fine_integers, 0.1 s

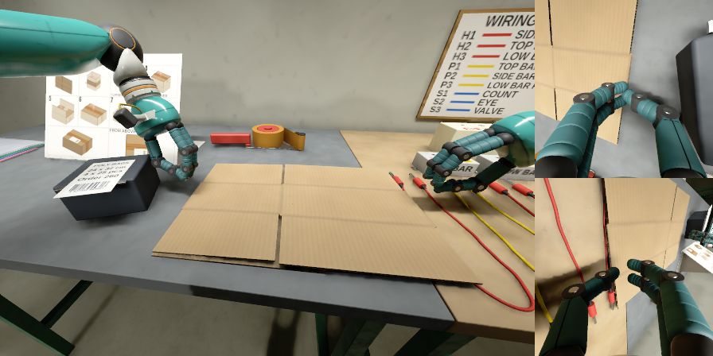R 513 -265 67, 0 70 -71, -1 71 70, 10, tips 0 -15 145, 12 12 147, -12 12 147. L 511 220 53, -19 -38 -90, -9 92 -37, 0, tips 0 6 144, 12 -3 146, -12 -3 146. Base. Head 7 32. Camera 197 10 249, 84 10 -53, 11 -99 0
51281,-26485,6740,-173,29007,11953,986,0,-1452,14546,1151,1243,14656,-1151,1244,14656,51063,21965,5286,713,-28777,5707,0,0,603,14428,1151,-254,14617,-1152,-254,14617,0,0,0,1146,5571

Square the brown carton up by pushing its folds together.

51270,-26385,5440,-174,29007,11954,1017,0,-1538,14545,1152,1275,14668,-1151,1276,14667,51029,22263,3986,715,-28776,5708,49,0,523,14402,1151,-200,14587,-1152,-200,14586,-8,17,1,1146,5571
